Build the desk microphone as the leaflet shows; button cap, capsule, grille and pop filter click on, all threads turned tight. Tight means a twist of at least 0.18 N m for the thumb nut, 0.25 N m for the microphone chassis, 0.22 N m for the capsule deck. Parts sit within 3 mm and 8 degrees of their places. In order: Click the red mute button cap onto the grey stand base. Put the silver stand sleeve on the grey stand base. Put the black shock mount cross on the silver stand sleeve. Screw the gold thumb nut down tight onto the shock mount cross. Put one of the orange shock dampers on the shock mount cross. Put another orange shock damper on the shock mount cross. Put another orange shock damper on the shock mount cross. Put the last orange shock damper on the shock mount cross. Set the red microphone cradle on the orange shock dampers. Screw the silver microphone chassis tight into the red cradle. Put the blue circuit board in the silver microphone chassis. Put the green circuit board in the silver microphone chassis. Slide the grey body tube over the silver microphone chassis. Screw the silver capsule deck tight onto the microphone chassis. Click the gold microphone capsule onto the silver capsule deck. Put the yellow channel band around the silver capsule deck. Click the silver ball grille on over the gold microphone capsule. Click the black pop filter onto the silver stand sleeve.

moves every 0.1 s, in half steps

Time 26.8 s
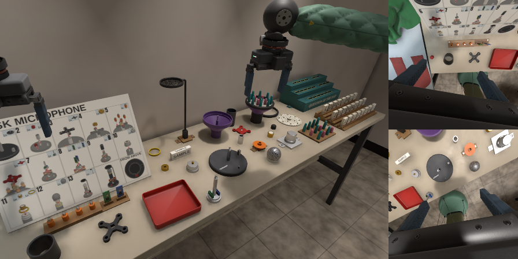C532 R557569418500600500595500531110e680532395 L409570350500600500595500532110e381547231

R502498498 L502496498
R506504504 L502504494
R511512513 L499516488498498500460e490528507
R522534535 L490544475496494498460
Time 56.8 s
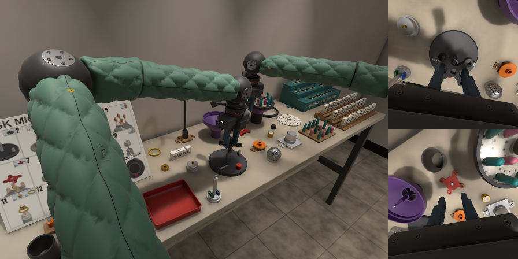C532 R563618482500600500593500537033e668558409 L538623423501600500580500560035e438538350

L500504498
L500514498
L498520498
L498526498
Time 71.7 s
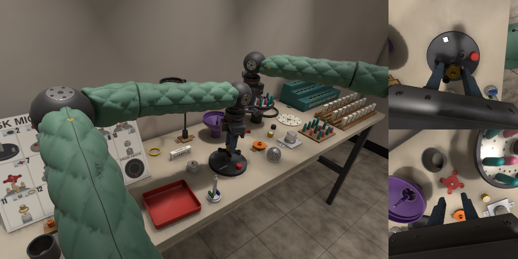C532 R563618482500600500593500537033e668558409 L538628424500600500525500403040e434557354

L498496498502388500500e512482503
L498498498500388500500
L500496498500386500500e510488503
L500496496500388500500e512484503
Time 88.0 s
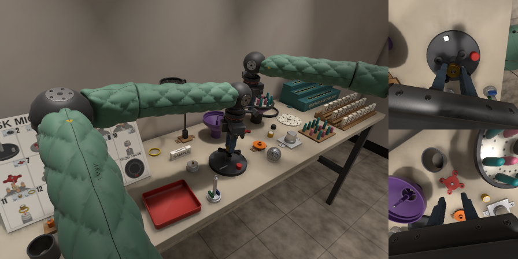C532 R563618482500600500593500537033e668558409 L538628423499600500506500400027e433559354

L500498498500612498500
L500498498498614498500e503534510
L500498498498616500500
L500498498500612500500e502528508
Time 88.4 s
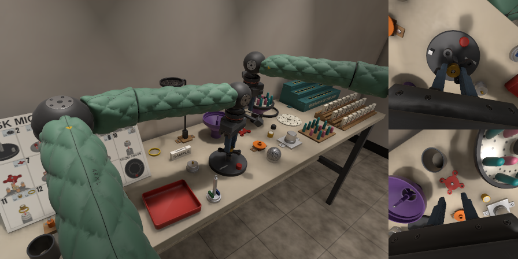C532 R563618482500600500593500537033e668558410 L538628423500600500430500429027e432563355

L500498498500614500500
L500498498500614500500e500528506
L500498498500614500500
L500498498500616500500e504526508
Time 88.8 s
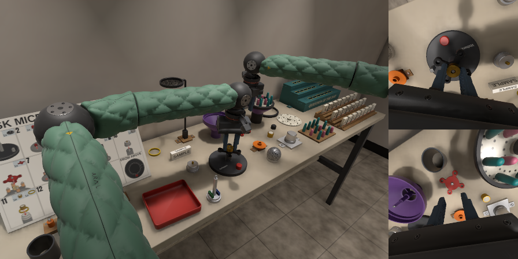C532 R563618482500600500593500537033e668558409 L538628424500600500400500505027e432567355

L500498498500614500500
L500498498498602500500e506520508
L500498498498580500500
L500498498500550498500
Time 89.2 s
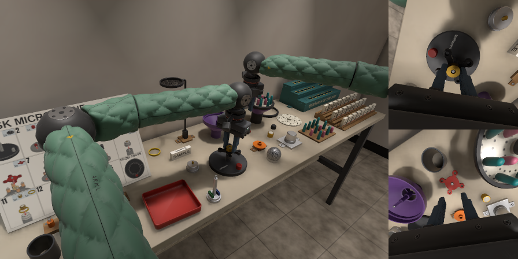C532 R563618482500600500593500537033e668558409 L538628423499600500428500569027e432570356

L500498498500524498500
hold
hold
L500498498500500500513
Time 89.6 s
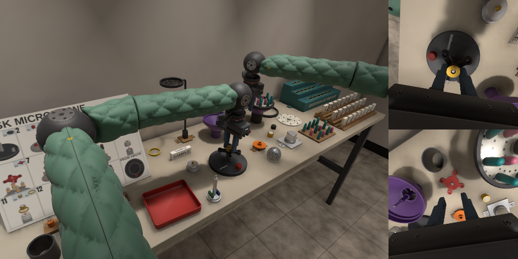C532 R563618482500600500593500537033e668558409 L538628423499600500436500577027e432570356

hold
hold
hold
L498496498500494498500
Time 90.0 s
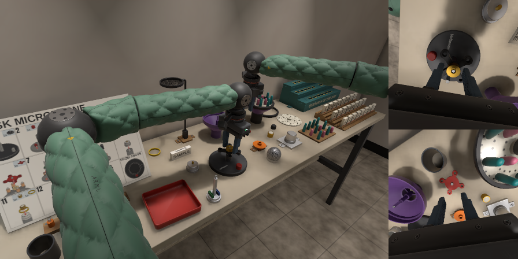C532 R563618482500600500593500537033e668558409 L538628424500600500436500577040e432570356

L498496498500476498500
L498496496500452500500e506496504
L500498496500424502500
L500496498502400500500
